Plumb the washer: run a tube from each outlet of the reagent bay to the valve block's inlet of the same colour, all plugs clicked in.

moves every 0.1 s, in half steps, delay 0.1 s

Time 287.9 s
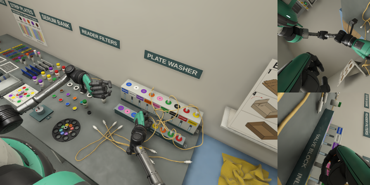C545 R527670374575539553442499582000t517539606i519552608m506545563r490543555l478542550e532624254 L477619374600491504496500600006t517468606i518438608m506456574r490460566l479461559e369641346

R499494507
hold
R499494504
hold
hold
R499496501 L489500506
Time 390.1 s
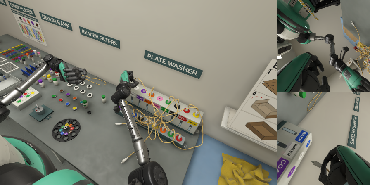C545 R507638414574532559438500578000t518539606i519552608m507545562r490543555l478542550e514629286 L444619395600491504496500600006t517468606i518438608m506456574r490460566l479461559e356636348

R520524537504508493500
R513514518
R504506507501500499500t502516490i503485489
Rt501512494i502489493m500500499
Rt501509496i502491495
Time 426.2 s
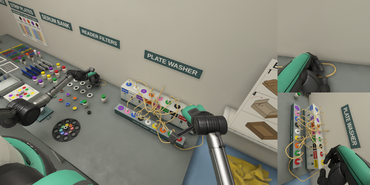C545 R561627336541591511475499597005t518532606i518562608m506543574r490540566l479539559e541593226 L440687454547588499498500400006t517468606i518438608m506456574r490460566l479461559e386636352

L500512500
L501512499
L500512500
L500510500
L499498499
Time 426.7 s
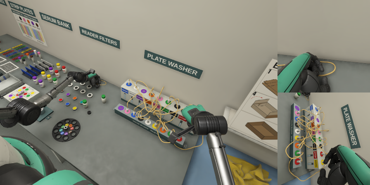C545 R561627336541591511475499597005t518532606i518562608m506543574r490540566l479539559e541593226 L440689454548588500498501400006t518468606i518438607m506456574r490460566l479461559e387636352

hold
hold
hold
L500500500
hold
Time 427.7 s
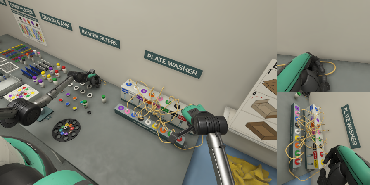C545 R561627336541591511475499597005t518532606i518562608m506543574r490540566l479539559e541593226 L440689454547588499498500400000t518464606i519443608m506456574r490460566l479461559e387636352

L500502500t499499500i500505500
Lt500498501i501505500
Lt500497500i501504499
Lt500496500i501504499
Lt499496500i500504498
Lt499500500i499501499
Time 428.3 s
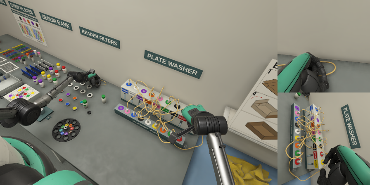C545 R561627336541591511475499597005t518532606i518562608m506543574r490540566l479539559e541593226 L440689454547588500498500400000t518462607i519448609m506456574r490460566l479461559e387636352

L500502500t500496498i501505497m500500499r500500499
L500496500t501492495i502508494m500500497r500500497l501499498
L499484501t501488493i503512492
L496462501499500499500t501489493i502511492m500500497r500500497l501499497
L496456501t501492496i502508495m500500497r500500497
L497472500t500495497i501506496m500500497r500500497l500500498
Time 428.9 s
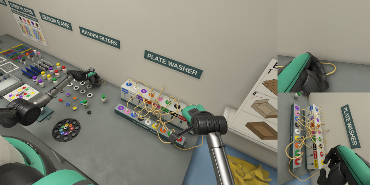C545 R561627336541591511475499597005t518532606i518562608m506543574r490540566l479539559e541593226 L440684454548588499498500400000t518462606i519448608m506456571r490460563l479460557e385636352

Lm500500497r500500497l500500498
Lm500500497r500500497l500500498
Lm500500497l500499498
Lm500500497r500499497l500499498
L500498500m500500497l500499498
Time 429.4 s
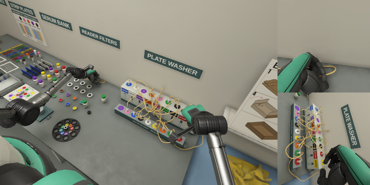C545 R561627336541591511475499597005t518532606i518562608m506543574r490540566l479539559e541593226 L439682454548588499498499400000t518462607i519448608m507456566r490460559l479460554e385636352

Lm500499498l500499498
Lm500499498r499499499
hold
Lr500498499
hold
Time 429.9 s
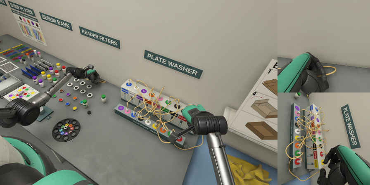C545 R561627336541591511475499597005t518532606i518562608m506543574r490540566l479539559e541593226 L439682454548588499498499400000t518462607i519448608m507455563r490459557l478458551e385636352

hold
hold
hold
hold
hold
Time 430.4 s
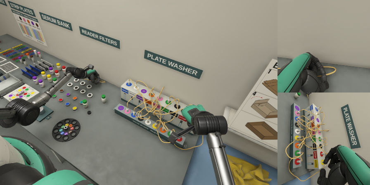C545 R561627336541591511475499597005t518532606i518562608m506543574r490540566l479539559e541593226 L439682454548588499498500400000t518462607i519448608m507455562r490457556l478458551e385636352

hold
hold
hold
hold
L494488503500500497500
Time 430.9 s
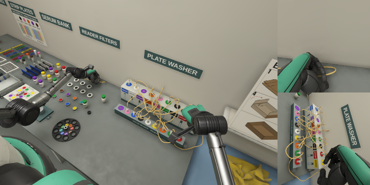C545 R561627336541591511475499597005t518532606i518562608m506543574r490540566l479539559e541593226 L439682454548588499498499400000t518462607i519448608m507455562r490457556l478458551e385636352

L489472506
L479446510501500496500
L470424513500500494500
L462406519499502493500
L455394523500502492500
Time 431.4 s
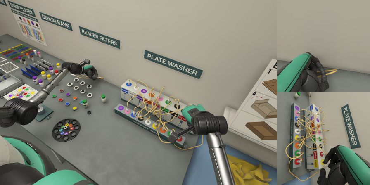C545 R561627336541591511475499597005t518532606i518562608m506543574r490540566l479539559e541593226 L436672456550586499498500400000t518462607i519448608m507455562r490457556l478458551e382636353

L446392526501500490500
L439396530500500492500
L434400533499500490500
L429404534500500489500
L427406534500500489500
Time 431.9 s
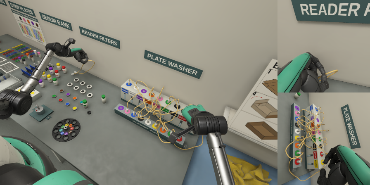C545 R561627336541591511475499597005t518532606i518562608m506543574r490540566l479539559e541593226 L422645463557582499498500400000t518462607i519448608m507455562r490457556l478458551e376629360

L429406531500502489500
L439404519500504489500
L452402503499506487500
L470400482499510487500
L484396462499512487500
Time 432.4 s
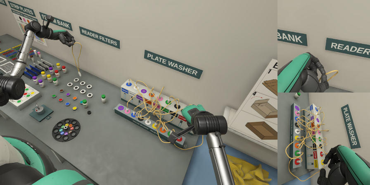C545 R561627336541591511475499597005t518532606i518562608m506543574r490540566l479539559e541593226 L405619469566575497496500400000t518462607i519448608m507455562r490457556l478458551e370616368

L497400446499514487500t500494497i501507496
L504404439499516487500t501492496i502508495
L518426428499520490500t501491495i502509494
L528448418499520493500t501490494i502510493
L542474407499522496500t501489493i502511492
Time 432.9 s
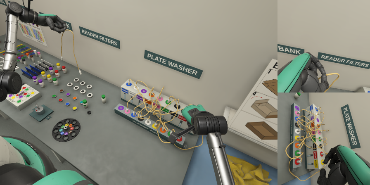C545 R561627336541591511475499597005t518532606i518562608m506543574r490540566l479539559e541593226 L405594455573568488483501401000t518462607i519449608m507455562r490457556l478458551e368613370

L553492398499522499500t501488493i502512492
L559502392499522499500
L559504392499522499500e507544470
L559504392499524499500e484538470
L558506391499524499500t501487492i502512491e474532472
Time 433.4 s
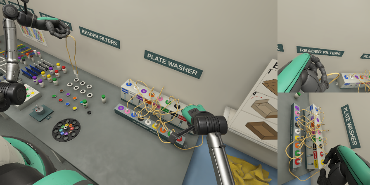C545 R561627336541591511475499597005t518532606i518562608m506543574r490540566l479539559e541593226 L420591425570566473463501407000t518462607i520449609m507455562r490457556l478458551e370626362

L558506391499524499500e479528473
L558506391497524500500e482522476
L560506391497524500500e493520479
L560506391500522500500e510524479
L562504389500522500500
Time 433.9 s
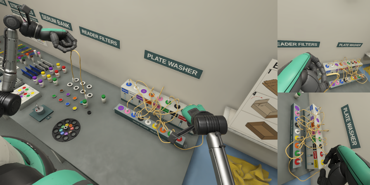C545 R561627336541591511475499597005t518532606i518562608m506543574r490540566l479539559e541593226 L435592397563566459445500416000t518462607i519449608m507455562r490457556l478458551e367632356

L560504391499522499500
L559506395499522499500
L559512398500520500500
L558526408501516501500
L559540421501512501500
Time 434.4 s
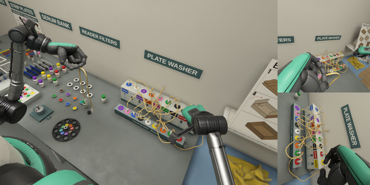C545 R561627336541591511475499597005t518532606i518562608m506543574r490540566l479539559e541593226 L451595369554567449431501427000t518462607i519449608m507455562r490457556l478458551e373637351

L558558436503508503500e511530460
L556570446504504504500t501488493i502511492
L558576450504500504500t501487492i502512491
L558578450504498504500
L556580452506500506500i502512491
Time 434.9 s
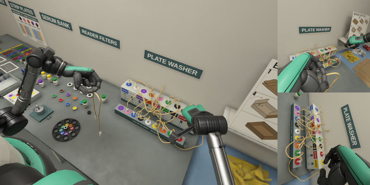C545 R561627336541591511475499597005t518532606i518562608m506543574r490540566l479539559e541593226 L466612353549570449428500431000t518462607i520449608m507455562r490457556l478458551e374645340

L558580453507500504500
L558580453507498504500
L558580453506498506500
L558580453506500506500
L558578453504500504500
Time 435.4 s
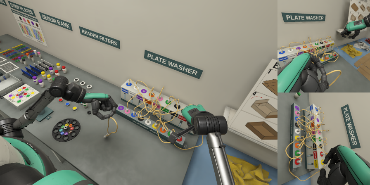C545 R561627336541591511475499597005t518532606i518562608m506543574r490540566l479539559e541593226 L480632342546575452428500431000t518462607i519449608m507455562r490457556l478458551e374648333

L555580450504498504500
L552580447506498503500e511508475
L545580443506500503500e506504486
L539578440504500504500e507502496
L537580438504498504500e511502494
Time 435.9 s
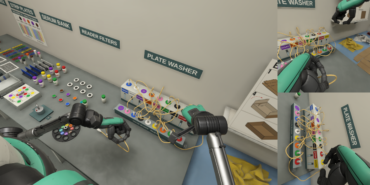C545 R561627336541591511475499597005t518532606i518562608m506543574r490540566l479539559e541593226 L493653328543578455427501431000t518462607i519449609m507455562r490457556l478458551e378651326

L537580438504498504500e515506479
L535578436
L535576436503500503500
L529572445
L521564459504500501500
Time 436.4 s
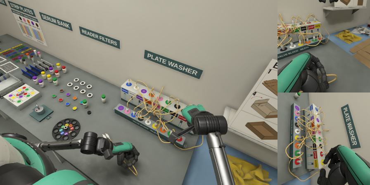C545 R561627336541591511475499597005t518532606i518562608m506543574r490540566l479539559e541593226 L503674312540581458428500431000t518462607i519449608m507455562r490457556l478458551e382652319

L513552476
L507540487
L503526497t501491495i502509494
L500516500t500494497i501506496
hold
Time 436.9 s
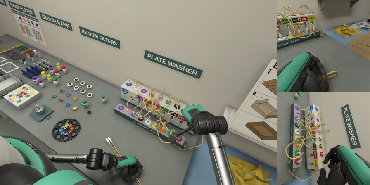C545 R561627336541591511475499597005t518532606i518562608m506543574r490540566l479539559e541593226 L506687305540582459428501431000t518462607i519449608m507455562r490457556l478458551e385653313

hold
hold
hold
hold
hold
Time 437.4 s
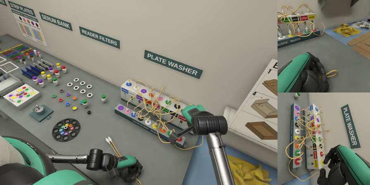C545 R561627336541591511475499597005t518532606i518562608m506543574r490540566l479539559e541593226 L506688306540582459428501431000t518462607i519449609m507455562r490457556l478458551e385653313

L500500500499500501500
Lt500497498i500501497m500501503r500501502l500501501
L500498500t499503499i499494499m500502507r500502506l501502505
L500498500t500506500i499490500m500501507r500503507l500501505
L500496500t500507501i499490501m500500505r500501507l500501504
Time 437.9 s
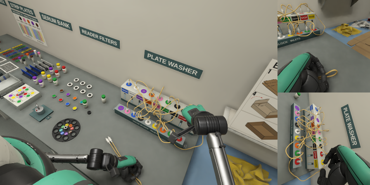C545 R561627336541591511475499597005t518532606i518562608m506543574r490540566l479539559e541593226 L506688306539582459428500431000t518462606i519446607m507457567r490459560l479460554e385653313

L500494500i499493500
L500484500i500498500m499500505r500500502l500500502
L499470501r500500501
L496446507503504503500i500501500m500500502l500500502e506496523
L487428518507512507500m500500501l501501502
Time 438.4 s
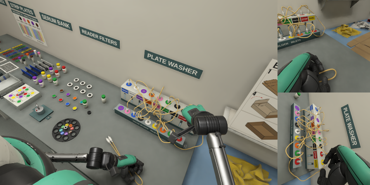C545 R561627336541591511475499597005t518532606i518562608m506543574r490540566l479539559e541593226 L506683306539582459428500431006t518468607i518437608m506457574r491460565l478460558e385653315

L472418540517526511500
L458418560526540517500
L447418574534550520500
R497500500 L442418581538554521500
R484506501500502503500 L439418584541556518500
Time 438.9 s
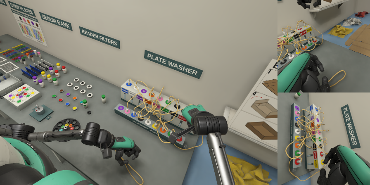C545 R561627336541591511475499597005t518532606i518562608m506543574r490540566l479539559e541593225 L496662320516594469410501456006t518468607i518438608m506457574r491460566l479461560e387645339

R467514504499506504500 L439418584542556514500
R438526506499512510500 L439420584544556507500
R411536510497516514500 L438424585547558504500
R394546513496520518500 L435436585554558497500
R390548515496522518500 L434450587559558491500
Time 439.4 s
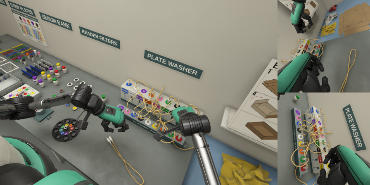C545 R549632337535593507483499598005t518532606i518562608m506543574r490540566l479539559e541596227 L481644340501600501400501501006t518468607i518438608m506457574r491460566l479461560e383632357

R387548515496522518500 L434464587564556484500
R385548513499522518500 L434470587566556476500
R385548513500522520500 L434476587564556467500
R390546512501520518500 L434478584559556463500
R411538510501518516500 L445480569545546466500
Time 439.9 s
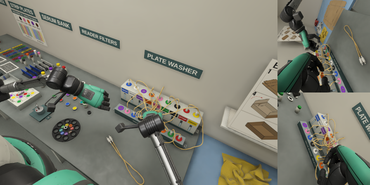C545 R519646341520598500503499600005t518532606i518562608m506543574r490540566l479539559e537613238 L465633365531582548414502552006t518468607i518438608m506457574r491460566l479461560e352618362

R436530507501514513500 L458484554532534470500e408424473
R451526507500512511500 L468488547525528474500
R452526506500512511500 L469490545524526476500
R453530504503514514500 L469490545521526473500e467492470
R456532504504518518500 L469488545520526472500e480528466
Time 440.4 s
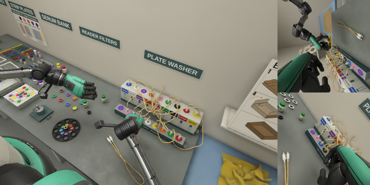C545 R500655343508600499517500599005t518532606i518562608m506543574r490540566l479539559e530626246 L455628379566553553437501578006t518468607i518438608m506457574r491460566l479461560e328601355

R459534504506520520500 L468488544518526470500e494560463
R460534506506520520500 L468488541518526470500e510574465
R455546506510528527500 L463486551520532463500e537600466
R445566507517542540500 L452482568522542449500e583624476
R446582506520546545500 L451486567520544449500e609612495
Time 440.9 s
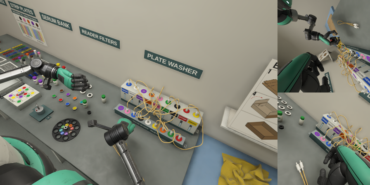C545 R488665345489599505535499594005t518532606i518562608m506543574r490540566l479539559e522634244 L447623390589523540459501591006t518468607i518438608m506457574r491460566l479461560e328616346

R459580504521542541500 L465488547514536460500e599568514
R479568501518534530500 L485492527508522477500e565530517
R493546499513522518500 L497494508
R499524499507510510500 L504496499501502499500
R499510499504504504500 L503498497
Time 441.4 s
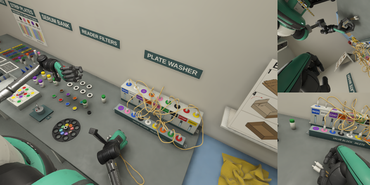C545 R478684347465589529564500577005t518532606i518562608m506543574r490540566l479539559e508643232 L438620401598492517483500599006t518468607i518438608m506457574r491460566l479461560e348633347

hold
hold
R501498501
hold
hold
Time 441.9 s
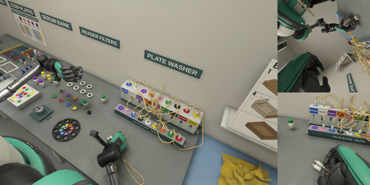C545 R478685347464588531565500576005t518532606i518562608m506543574r490540566l479539559e507643232 L438620401598492517483500599006t518468607i518438608m506457574r491460566l479461560e348633347

hold
R500500503500502500500
R500502506500506500500
R500502508500508500500
R499502510500510500500
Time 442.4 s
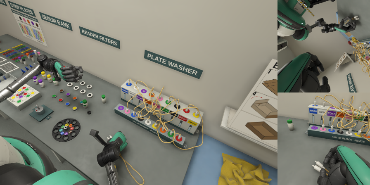C545 R478685347465588531567500575005t518532606i518562608m506543574r490540566l479539559e506644232 L439620400598492517483500599006t518468607i518438608m506457574r491460566l479461560e348633347

R500502511499510499500
R500504511499510499500
R500502511500510500500
R500504511500508500500
R500506508500508500500
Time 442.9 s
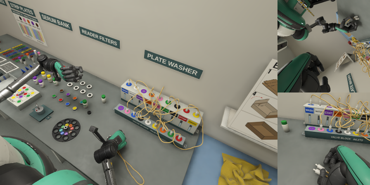C545 R478686350468588534573500568005t518532606i518562608m506543574r490540566l479539559e501647235 L439620400598492517483500599006t518468607i518438608m506457574r491460566l479461560e348633347

R500508508500506500500
R500508506500506500500
R500510503t500499500
R500514500
R499516499e504500501
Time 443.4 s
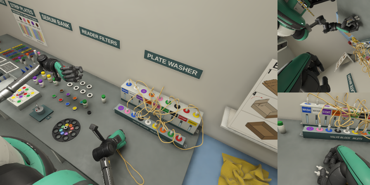C545 R478687352470588536576500564004t518533605i518562608m506543574r490540566l479539559e498648236 L439620400598492517483500599006t518468607i518438608m506457574r491460566l479461560e348633347

R500498500t498498502
Rt497497503
Rt497497503
Rt499499501
hold
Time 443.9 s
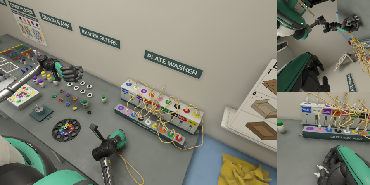C545 R478687352470588536577500564006t517532606i518562608m506543574r490540566l479539559e499648237 L439620401598492517483500599006t518468607i518438608m506457574r491460566l479461560e348633347

hold
hold
R503502500t500499501
R504502501
R510502504
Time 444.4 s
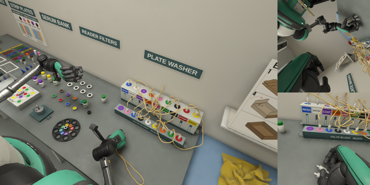C545 R478687352470588536576500564006t518532606i518562608m506543574r490540566l479539559e499648237 L439620400598492517483500599006t518468607i518438608m506457574r491460566l479461560e348633347

R511502506
R514502508
R514502508
R513500507
R511498506
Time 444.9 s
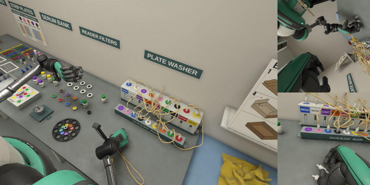C545 R481687354470588536576500564006t518531607i518562608m506543574r490540566l479539559e500648238 L438620400598492517483500599006t518468607i518438608m506457574r491460566l479461560e348633347

R507494504
R503488497t500500499
R497484477
R494486460t500501499
R496490467
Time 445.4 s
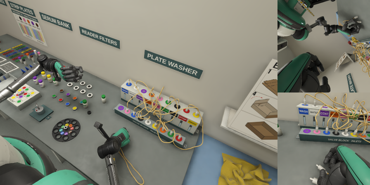C545 R482685352470588536576500564006t518531606i518562608m506543574r490540566l479539559e502647235 L439620401598492517483500599006t518468607i518438608m506457574r491460566l479461560e348633347

hold
hold
hold
hold
R500500500
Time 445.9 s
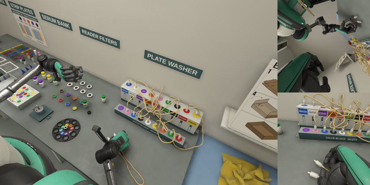C545 R482684349470588536576500564006t518532606i518562608m506543574r490540566l479539559e502646233 L439620401598492517483500599006t518468607i518438608m506457574r491460566l479461560e348633347

R500502500
hold
hold
hold
hold
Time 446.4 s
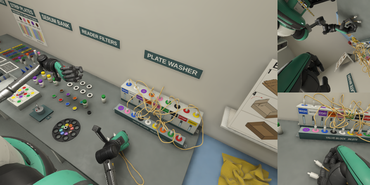C545 R482684349470588536576500564006t518532606i518562608m506543574r490540566l479539559e502646233 L439620400598492517483500599006t518468607i518438608m506457574r491460566l479461560e348633347

hold
hold
hold
hold
hold
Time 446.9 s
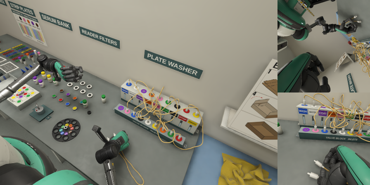C545 R482684349470588536576500564006t518532606i518562608m506543574r490540566l479539559e502646233 L439620400598492517483500599006t518468607i518438608m506457574r491460566l479461560e348633347

R504506504500502500500
R506514508500504500500
R504518507
R501518501
R500514500
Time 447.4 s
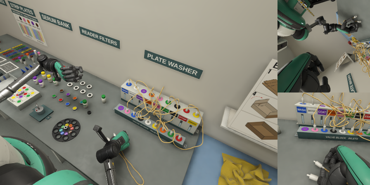C545 R483687350471588536578500563006t518532606i518562608m506543574r490540566l479539559e501647234 L439620400598492517483500599006t518468607i518438608m506457574r491460566l479461560e348633347

R500510500
hold
hold
Rt500499501
hold
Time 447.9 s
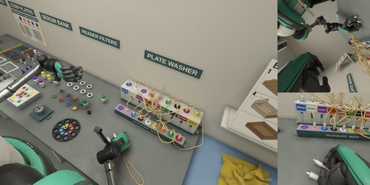C545 R483689350470588536578500563005t518532606i518562608m506543574r490540566l479539559e500647234 L439620400598492517483500599006t518468607i518438608m506457574r491460566l479461560e348633347

Rt500502500i500497500
R500502500t500505500i501495500
hold
Ri501495500
R500502500i500495500
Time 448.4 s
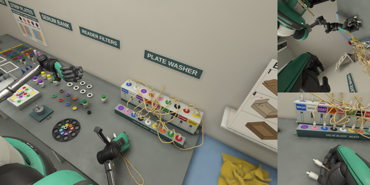C545 R483689350470588536577500563000t518536606i519558608m506543574r490540566l479539559e500647234 L439620400598492517483500599006t518468607i518438608m506457574r491460566l479461560e348633347

Ri500495500
Rt499502500i500495500
Rt499499499i500499499
Rt500503498i501496498m500500499r500500499l500500499
Rt500504498i501496498m500500497r500500497l500500497
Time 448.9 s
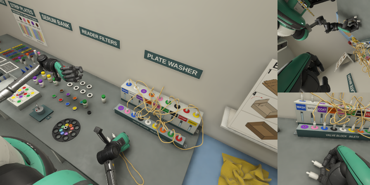C545 R483689350471588536578500563000t518536607i519553608m506543574r490540566l479539559e500647234 L438620400598492517483500599006t518468607i518438608m506457574r491460566l479461560e348633347

hold
Rm500500497r500500497l500500497
Rt500505498i500496498m500500497r500500497
R500496500t500506497i501495497m500500497l500501498
R500488500499500499500i501494497r500501498
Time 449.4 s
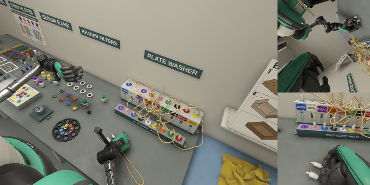C545 R483689350471588536578500563000t518537606i519552608m506544570r490540562l479539556e500647234 L439620400598492517483500599006t518468607i518438608m506457574r491460566l479461560e348633347

R496476501497496497500t500507496i501494496
R486456503497484497500t501508496i501493496
R472440506499466499500m500500499
R455432511504442504500t501509496i502492495m500501498r499501498l500501499
R444432520506426506500t501510495i502491494m500500497l500501498
